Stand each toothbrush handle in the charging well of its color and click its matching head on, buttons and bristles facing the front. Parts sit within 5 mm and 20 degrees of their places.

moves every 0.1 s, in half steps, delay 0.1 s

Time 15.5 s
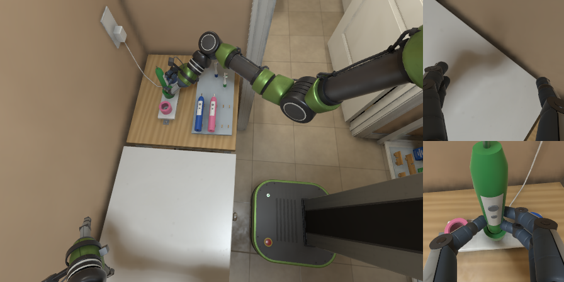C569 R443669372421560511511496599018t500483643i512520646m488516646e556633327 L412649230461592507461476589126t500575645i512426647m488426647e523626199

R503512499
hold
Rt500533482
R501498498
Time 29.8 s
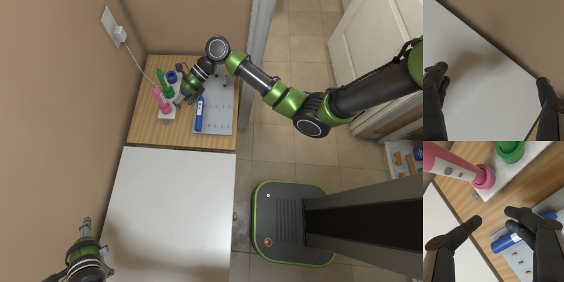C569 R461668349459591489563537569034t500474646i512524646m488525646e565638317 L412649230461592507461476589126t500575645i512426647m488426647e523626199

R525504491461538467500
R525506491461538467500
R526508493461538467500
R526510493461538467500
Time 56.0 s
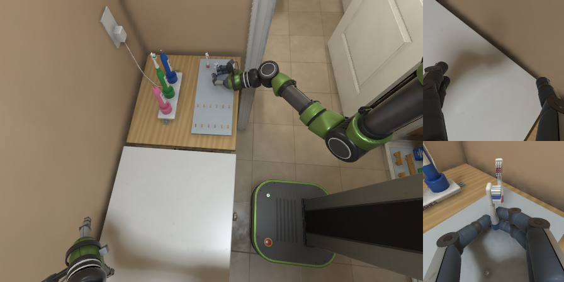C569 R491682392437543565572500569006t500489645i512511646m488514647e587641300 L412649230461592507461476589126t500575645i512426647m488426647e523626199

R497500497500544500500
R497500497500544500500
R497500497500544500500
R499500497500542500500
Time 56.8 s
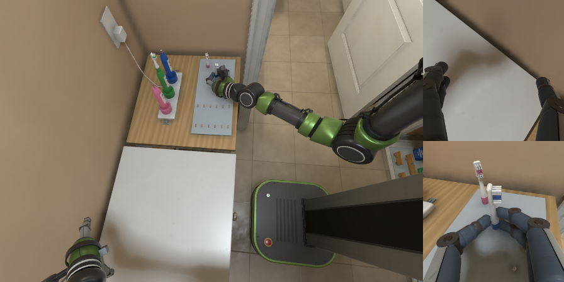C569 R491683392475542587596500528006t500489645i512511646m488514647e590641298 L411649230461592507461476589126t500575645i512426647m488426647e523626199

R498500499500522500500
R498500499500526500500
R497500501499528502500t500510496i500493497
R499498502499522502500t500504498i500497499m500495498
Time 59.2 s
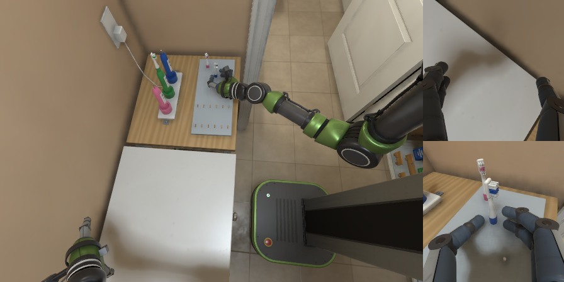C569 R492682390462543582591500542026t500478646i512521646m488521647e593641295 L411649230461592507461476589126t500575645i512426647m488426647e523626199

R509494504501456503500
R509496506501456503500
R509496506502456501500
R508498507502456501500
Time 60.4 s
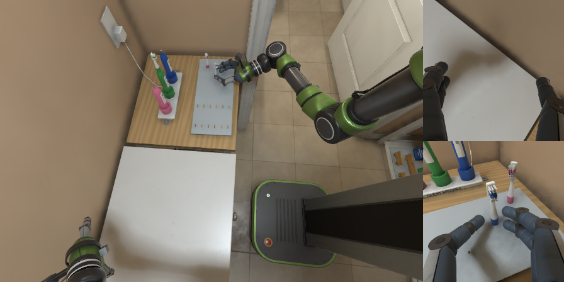C569 R495681392414541530532500595026t500478646i512521646m488521647e581641312 L411649230461592507461476589126t500575645i512426647m488426647e523626199

hold
hold
hold
hold
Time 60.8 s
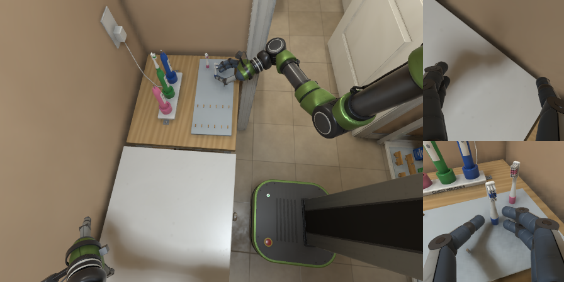C569 R495681392413542526528500596026t500478646i512521646m488521647e579640316 L412649230461592507461476589126t500575645i512426647m488426647e523626199

hold
hold
hold
R501496498
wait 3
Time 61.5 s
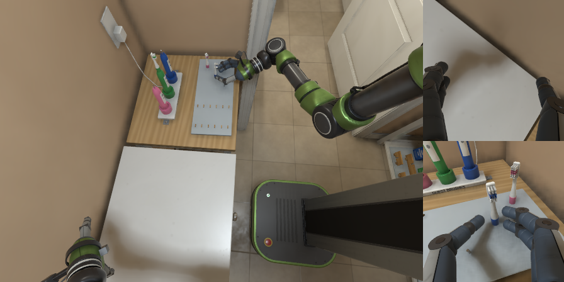C569 R495681392413542526528500596026t500478646i512521646m488521647e579640316 L412649230461592507461476589126t500575645i512426647m488426647e523626199

R498502499503500503500
R494506500503502508500
R487508501503502508500
R484508502502500505500
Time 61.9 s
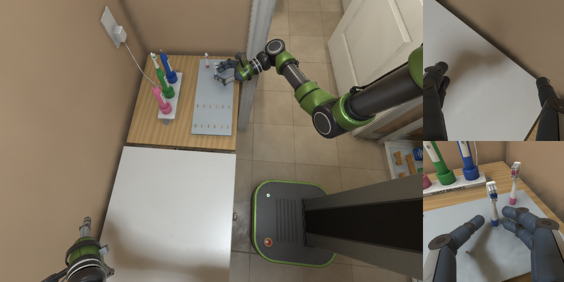C569 R494681392412539527529500596026t500478646i512521646m488521647e579640316 L412649230461592507461476589126t500575645i512426647m488426647e523626199

R488504502
hold
hold
Rt500505500i500497501m500495500
Rt500506500i500496501m500494500
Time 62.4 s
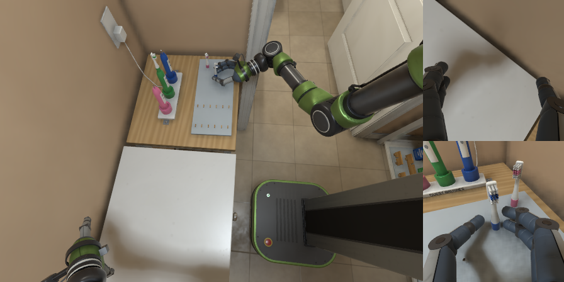C569 R492683393411538527529500596026t500478646i512521646m488521647e579640317 L411649230461592507461476589126t500575645i512426647m488426647e523626199

Ri500496500
Rt500506500i500494500m500494500
Rt500506500i500494500m500494500
Rt500506500i500494500m500494500
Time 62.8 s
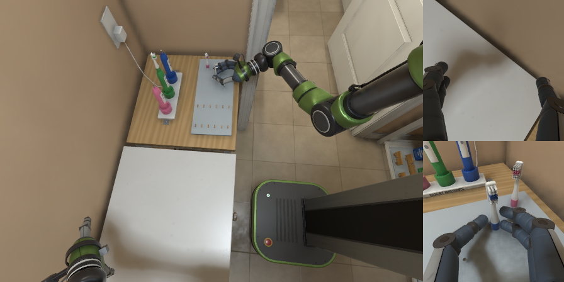C569 R492682393411538527529500596015t500484646i512517647m488516647e579640317 L412649230461592507461476589126t500575645i512426647m488426647e523626199

Rt500506499i500494499m500499499
Rt500501500i500494500
Rt500504498i500497499m500494498
Rt500507497i500495498m500491498
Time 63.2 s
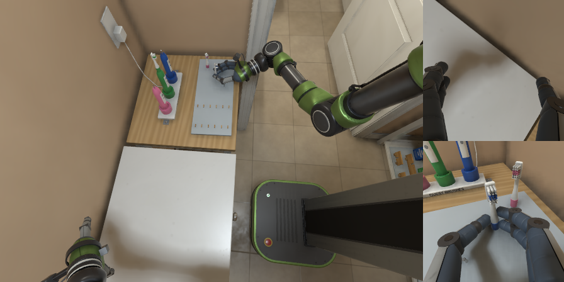C569 R492682393411538527529500596009t500488646i512512647m488515647e579640317 L412649230461592507461476589126t500575645i512426647m488426647e523626199

hold
R501490498
R501482498
R501474498t500507497i500495498
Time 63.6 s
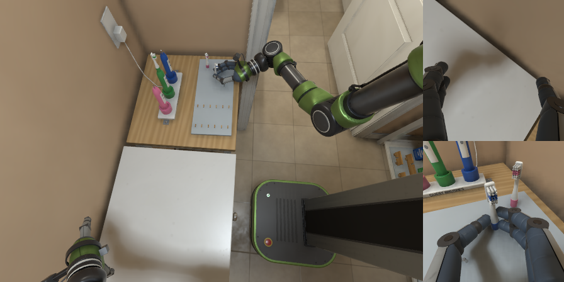C569 R492682393411538527529500596007t500488646i512512647m488513648e579640317 L412649230461592507461476589126t500575645i512426647m488426647e523626199

R501470498
R503476499
hold
hold
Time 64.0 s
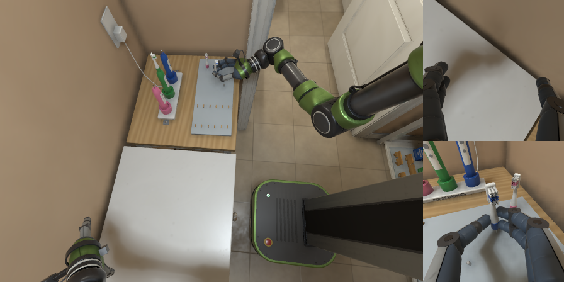C569 R492678393411538527529500596007t500488646i512512647m488513648e579640317 L411649230461592507461476589126t500575645i512426647m488426647e523626199

hold
R493466497t500509496i500494497m500491496
R480432496t500514493i500489495m500487494
R455408495499502497500t500517492i500487494m500484493
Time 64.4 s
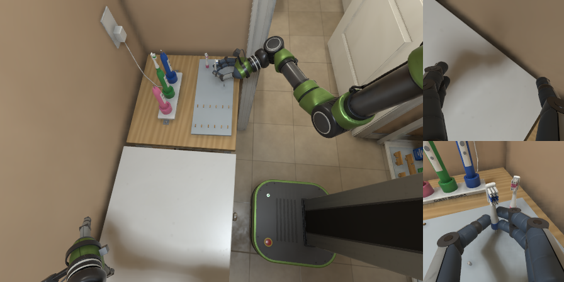C569 R491676393411538527529500596007t500489645i512512647m488513648e579640316 L411649230461592507461476589126t500575645i512426647m488426647e523626199

R434404493i500487494
R417404493498502495500
R410406492498502495500
R406408493498502495500
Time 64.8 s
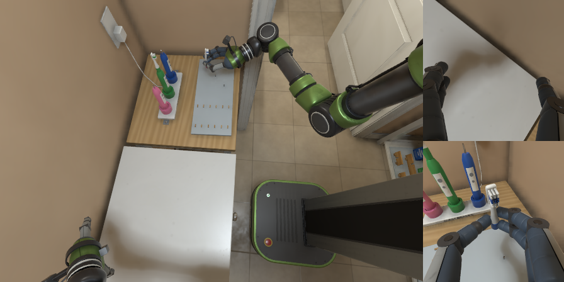C569 R481660392413540527530500596005t500489645i512511646m488513647e576639318 L412649230461592507461476589126t500575645i512426647m488426647e523626199

R404412492498502495500
R402414491498502495500
R402414491498502495500
R402418491498502495500
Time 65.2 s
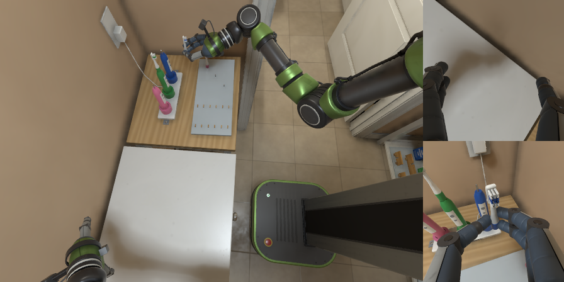C569 R464645392415544528531500595005t500489645i512511646m488513647e568637325 L411649230461592507461476589126t500575645i512426647m488426647e523626199

R406430493498502495500
R428466493498502495500
R453504494
R478518496
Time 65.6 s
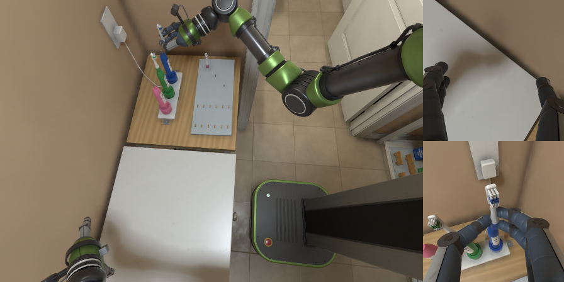C569 R447634391417548528532500595005t500489645i512511646m488513647e557632332 L411649230461592507461476589126t500575645i512426647m488426647e523626199

hold
hold
hold
hold
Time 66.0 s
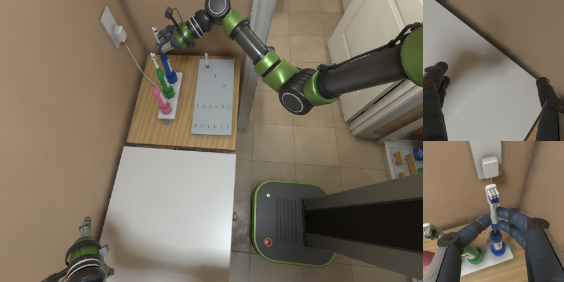C569 R444636391417548528533501595005t500489645i512511646m488513647e555631332 L412649230461592507461476589126t500575645i512426647m488426647e523626199

R501500496502504501500
R500502494502510501500
R501504492504514501500
R501506492504514501500
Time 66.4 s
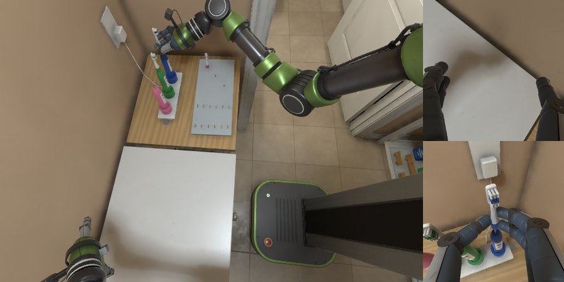C569 R444637390418548531536500593005t500489645i512511646m488513647e556632331 L411649230461592507461476589126t500575645i512426647m488426647e523626199

R502506494
R501508496
R503512497
R503514497
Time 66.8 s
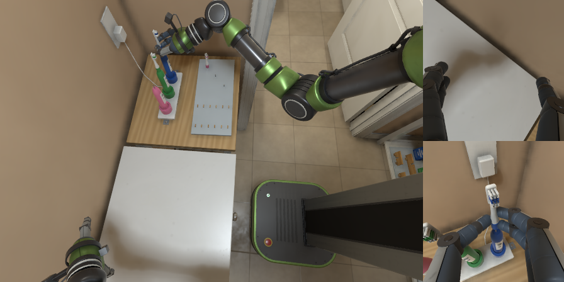C569 R444638390419547536540499592005t500489645i512511646m488513647e557633329 L412649230461592507461476589126t500575645i512426647m488426647e523626199

hold
hold
hold
R501508498
R501518498
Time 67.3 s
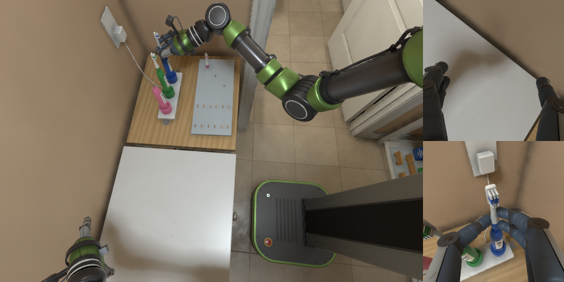C569 R444640390419547536540499592005t500489645i512511646m488513647e557633328 L412649230461592507461476589126t500575645i512426647m488426647e523626199

R501526498t500517492i500486494m500483493
R503530499t500519490i500485493m500481491
R501530498t500521489i500483492m500480490
R503536499
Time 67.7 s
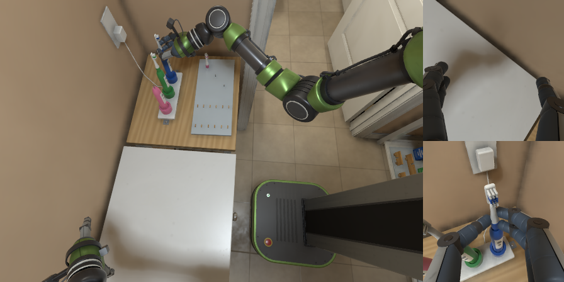C569 R444642390419546536540499591005t500490645i512511646m488513647e558633328 L412649230461592507461476589126t500575645i512426647m488426647e523626199

R501542498
R500542500t500522488m500481491
R501542498
hold
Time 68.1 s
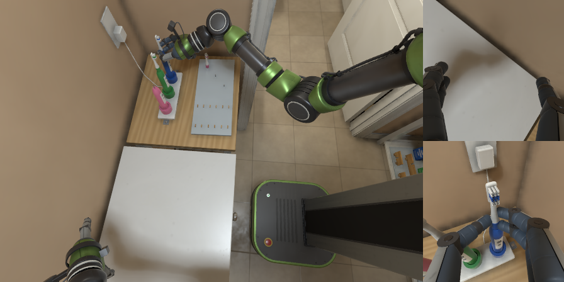C569 R444644390418544537540498591005t500490644i512511646m488513647e558634328 L412649229461592507461476589126t500575645i512426647m488426647e523625199

hold
hold
R503520499497500497500
R503502499500500500500t500516492i500486494m500485494
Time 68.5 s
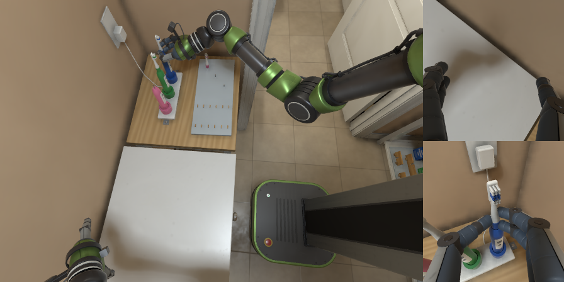C569 R444644390418544537540498591005t500491644i512512646m488513646e558634328 L412649229461592507461476589126t500575645i512426647m488426647e523625199

R501498498t500505498i500495499m500495499
Rt500499500i500501500m500501500
Rt500498500i500502500m500502500
Rt500497500i500503500m500503500
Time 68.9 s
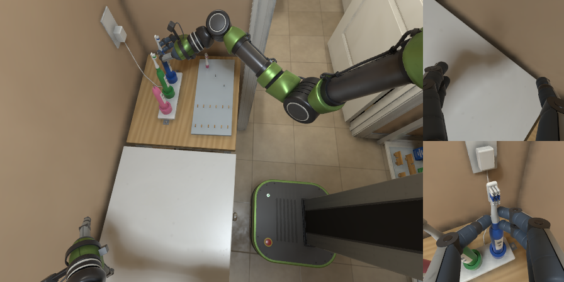C569 R443644390418544537541498591008t500489644i512513647m488515647e559634327 L411649230461592507461476589126t500575645i512426647m488426647e523626199

Rt500496500i500504500m500504500
Rt500491501i500507500m500507500
Rm500505500
Rt500494501m500503500
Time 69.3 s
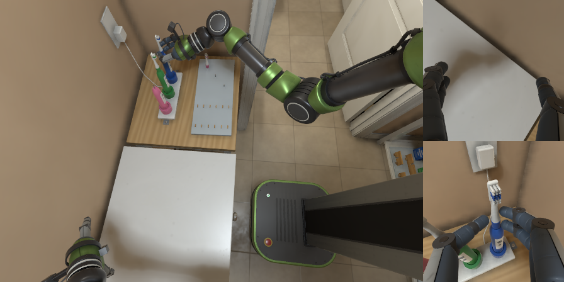C569 R444644390418544537541498591019t500483645i512518647m488520647e559634327 L411649230461592507461476589126t500575645i512426647m488426647e523626199

hold
R508496497
R529488488t500499500
R553482480500504500500
